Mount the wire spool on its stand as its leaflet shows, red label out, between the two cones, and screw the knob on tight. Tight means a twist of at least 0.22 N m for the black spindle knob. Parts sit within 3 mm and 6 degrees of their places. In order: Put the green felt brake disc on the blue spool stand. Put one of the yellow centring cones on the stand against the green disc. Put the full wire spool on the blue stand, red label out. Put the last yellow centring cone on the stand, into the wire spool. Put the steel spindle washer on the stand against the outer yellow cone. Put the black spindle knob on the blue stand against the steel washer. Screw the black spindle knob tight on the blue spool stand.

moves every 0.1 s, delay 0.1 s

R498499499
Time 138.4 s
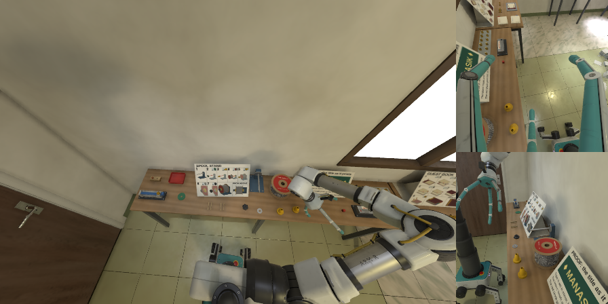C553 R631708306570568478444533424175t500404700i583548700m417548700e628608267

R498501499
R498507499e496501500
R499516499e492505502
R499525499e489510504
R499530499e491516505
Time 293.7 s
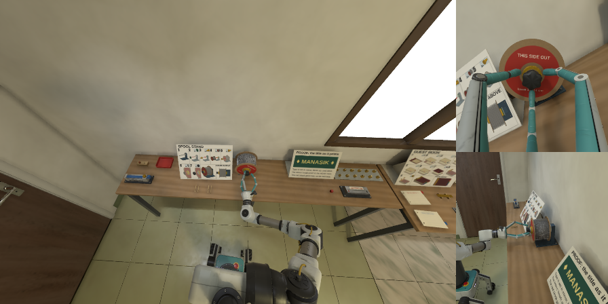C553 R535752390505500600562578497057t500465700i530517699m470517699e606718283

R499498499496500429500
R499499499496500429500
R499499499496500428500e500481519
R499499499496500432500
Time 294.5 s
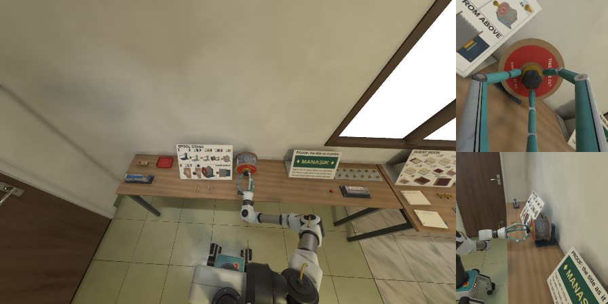C553 R535752390505500600595468495057t500465700i530517699m470517699e606710292

hold
hold
Rt500506500i496498500m504497500
R499499499501500501500t500511500i491495500m509495500
R499499499501500502500t500506499i492495499m508495499
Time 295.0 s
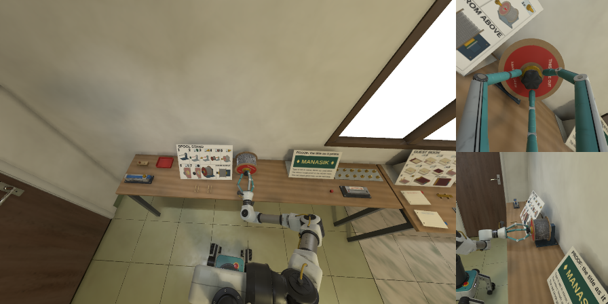C553 R535752390505500600595468495046t500471700i526515699m474515699e606710292

R499499499500500503500t500500499i500500501m501500500
R499499500500500503500t500507498i493496498m508496498
R499499499500500506500t500519496i480489494m521488494
R499499499502500524500t500528492i468481487m532481487
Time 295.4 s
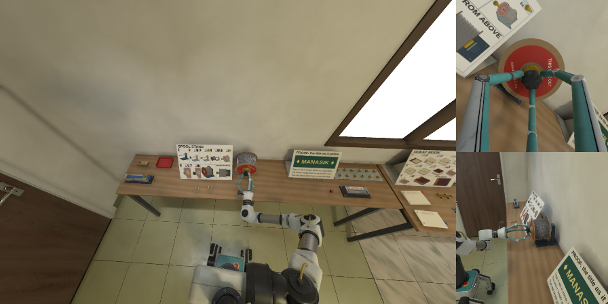C553 R535752390505500600596471495041t500474699i523513699m477514699e606710292

R499498499503500544500t500528491i466480486m534479486
R500498499504500560500e502513485
R500498499504500567500m532478486
R500498499504500570500i466482486
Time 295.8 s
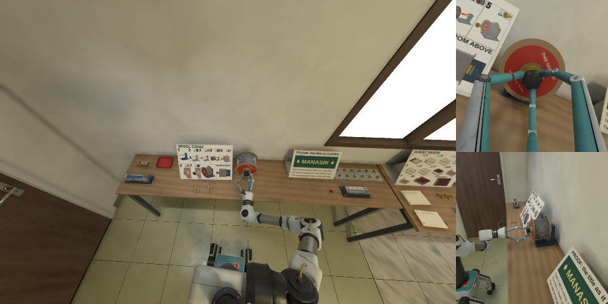C553 R535752390505500600596527495039t500475699i523512699m478514699e606714287

R499498499504500570500
R499498499504500571500e500514483
R499498499504500571500
R499499499504500571500
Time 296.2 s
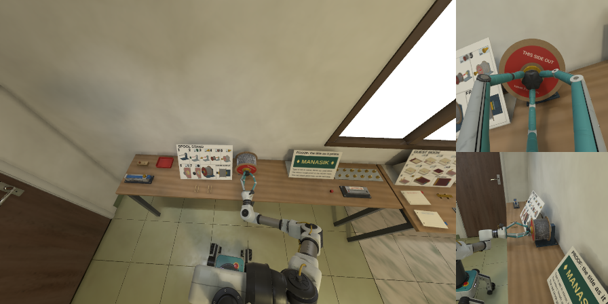C553 R535752390505500600549587497039t500475698i522513699m478514699e606719282

R499499499504500571500e498514484
R499499499504500571500
R499499499504500571500
R499499498504500571500e497512484
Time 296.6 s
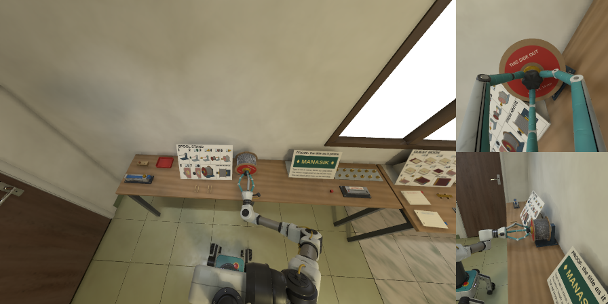C553 R535752391505501600472596501039t500475698i523513699m478514699e605724276

R499498498504500571500
R499498499504500571500
R499498498504501571500e495512485
R499498498504501571500
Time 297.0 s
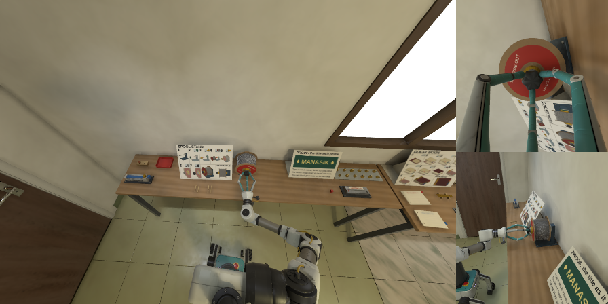C553 R535752391505501600412547504039t500475698i523513699m478514699e604728271

R499498498505500571500t500526492m531477486
R499498498505500571500e495511485
R499498498505500571500
R499498498504500571500
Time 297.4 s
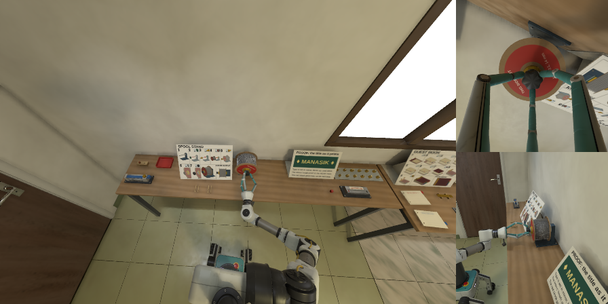C553 R535752390505500600405470505039t500475699i523513699m478514699e601732266

R499498498504500571500e494509486
R499498498504500571500
R499498498504500571500
R499497498504500571500e493509487
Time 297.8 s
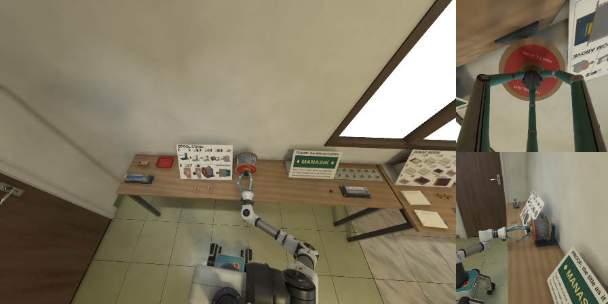C553 R535753390505501600454411503039t500475699i523513699m478514699e599736261

R499497498504500571500
R499497498505500571500e493508488
R499498498505500572500
R499498498504500572500
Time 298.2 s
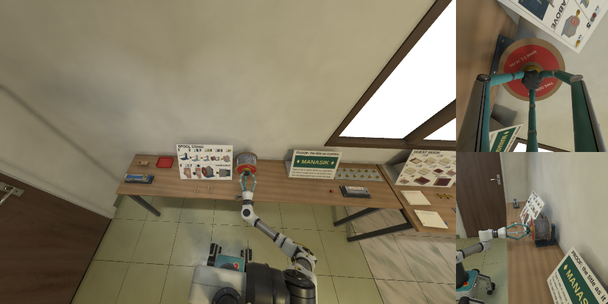C553 R535752391505500600531405499039t500474699i522512699m478513699e596739257

R500498498504500568500e492507489
R500498498503500549500
hold
R500498498501500511500
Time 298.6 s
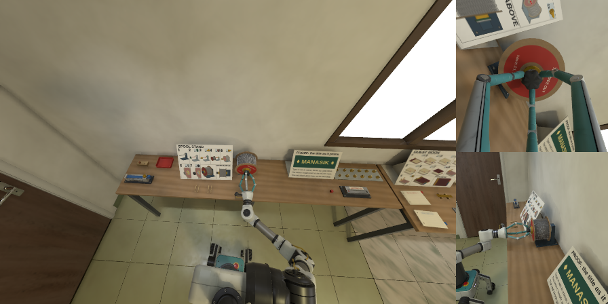C553 R536753391505500600579439496039t500474699i522512699m478513699e594741255

hold
hold
hold
Ri466483486m531477486
Rt500514496i482491494m516488494
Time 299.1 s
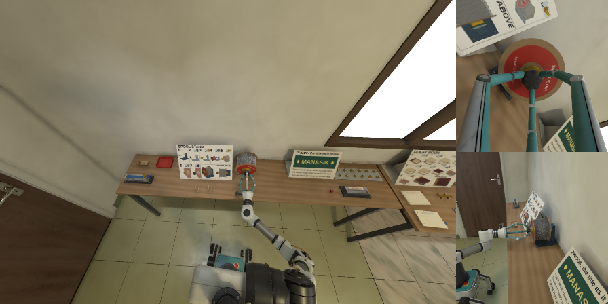C553 R536752391505500600582442496039t500474699i522512699m478513699e594741254

Rt500501500i500499500m501500500
R500498498500501498500t500499500i501500500m500501500
R499498499500500497500t500499500i501501500m499501500
R499498500499500485500t500499500i501501500m499501500
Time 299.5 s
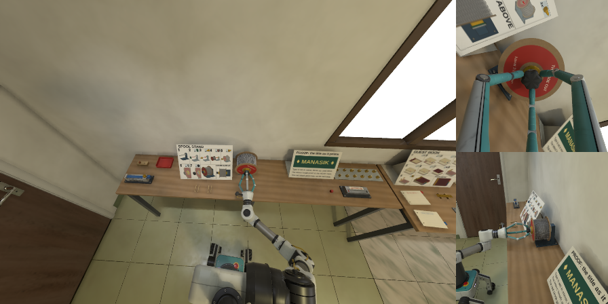C553 R536752391505500600581442496043t500471699i524513699m476514699e594741255

R499498500498500465500t500499500i502501500m498501500
R499499500497500447500t500494500i505503500m495503500e509493510
R499499499497500436500t500494500i505503500
R499498500497500431500t500496500e512490514
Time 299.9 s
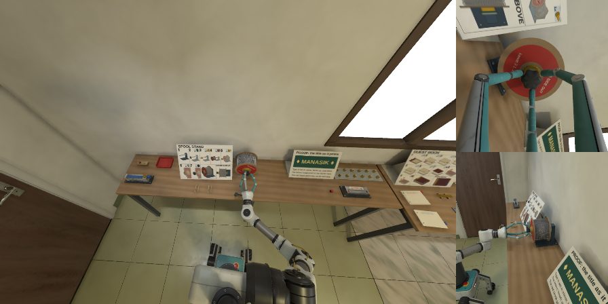C553 R536752391505500600553415497052t500467699i528515699m472516699e596739257

R498499499496500430500i501501500
R499498499496500429500t500501500e511489514
R499499499496500429500
R499499499496500429500e510488514
